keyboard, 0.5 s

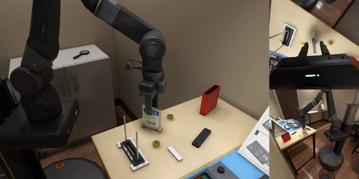R 46 404 559, -1 100 0, 46 0 89, 41. Base. Camera 504, -2 51 86, 100 4 0

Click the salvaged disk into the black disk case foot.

> f17 s1
